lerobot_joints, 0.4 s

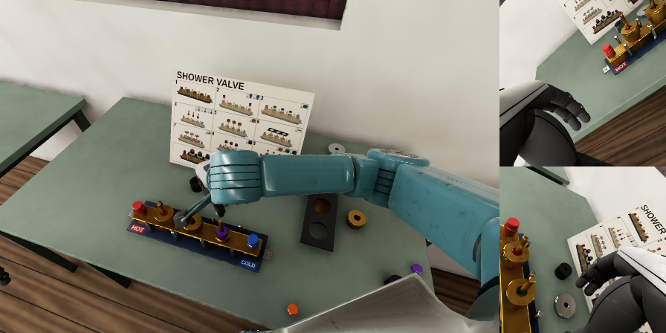R joints 54 24 -72 123 21 -99 73, 405 -40 172, 1 1 -100, 99 11 1, 61, tips 15 9 125, 24 84 125, 7 85 126. L joints 54 99 -81 125 72 -25 7, 341 390 154, 0 0 -100, -90 44 0, 56, tips 15 -11 124, 24 -82 126, 6 -83 125. Torso joints 409. Base. Head -19 50. Camera 111 -24 621, 61 -20 -77, -32 -95 0
{"right_j1.pos": 54.1, "right_j2.pos": 23.7, "right_j3.pos": -72.1, "right_j4.pos": 122.9, "right_j5.pos": 21.3, "right_j6.pos": -99.2, "right_j7.pos": 72.7, "right_grip.pos": 63, "right_thumb_x.pos": 14.7, "right_thumb_y.pos": 8.9, "right_thumb_z.pos": 124.5, "right_index_x.pos": 24.3, "right_index_y.pos": 84.4, "right_index_z.pos": 125.4, "right_middle_x.pos": 6.6, "right_middle_y.pos": 84.7, "right_middle_z.pos": 125.7, "left_j1.pos": 54.3, "left_j2.pos": 99.3, "left_j3.pos": -81.5, "left_j4.pos": 124.9, "left_j5.pos": 71.6, "left_j6.pos": -25.2, "left_j7.pos": 7.3, "left_grip.pos": 58, "left_thumb_x.pos": 15.1, "left_thumb_y.pos": -11.4, "left_thumb_z.pos": 124.2, "left_index_x.pos": 24.0, "left_index_y.pos": -82.2, "left_index_z.pos": 125.6, "left_middle_x.pos": 6.2, "left_middle_y.pos": -82.6, "left_middle_z.pos": 125.0, "t1.pos": 408.8, "forward.pos": 0.0, "left.pos": 0.0, "turn_left.pos": 0.0, "pan.pos": -18.6, "tilt.pos": 50.0}

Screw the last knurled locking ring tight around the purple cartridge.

{"right_j1.pos": 47.9, "right_j2.pos": 39.6, "right_j3.pos": -69.5, "right_j4.pos": 134.2, "right_j5.pos": 19.8, "right_j6.pos": -101.1, "right_j7.pos": 79.9, "right_grip.pos": 63, "right_thumb_x.pos": 14.2, "right_thumb_y.pos": 9.0, "right_thumb_z.pos": 124.8, "right_index_x.pos": 24.4, "right_index_y.pos": 84.8, "right_index_z.pos": 125.5, "right_middle_x.pos": 6.6, "right_middle_y.pos": 84.5, "right_middle_z.pos": 125.7, "left_j1.pos": 54.3, "left_j2.pos": 99.2, "left_j3.pos": -81.6, "left_j4.pos": 124.8, "left_j5.pos": 71.3, "left_j6.pos": -25.2, "left_j7.pos": 7.5, "left_grip.pos": 58, "left_thumb_x.pos": 15.7, "left_thumb_y.pos": -10.8, "left_thumb_z.pos": 124.2, "left_index_x.pos": 24.0, "left_index_y.pos": -82.0, "left_index_z.pos": 125.6, "left_middle_x.pos": 6.2, "left_middle_y.pos": -82.9, "left_middle_z.pos": 125.5, "t1.pos": 409.8, "forward.pos": 0.0, "left.pos": 0.0, "turn_left.pos": 0.0, "pan.pos": -18.5, "tilt.pos": 50.0}
